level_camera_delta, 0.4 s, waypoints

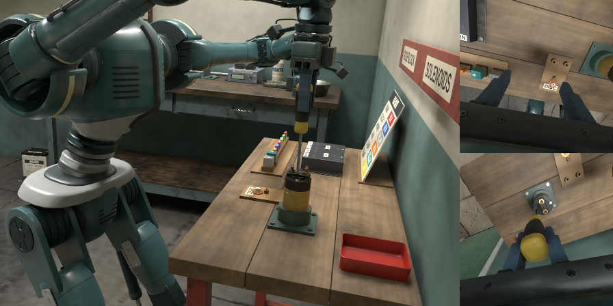R 160 157 863, 1 100 0, 41 -1 91, 29. L 193 246 1084, -1 100 1, -26 1 -97, 78. Base. Camera 428, 2 30 96, 100 -6 0

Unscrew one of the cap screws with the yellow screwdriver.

R499503501499400500471 L500500500 B500500500
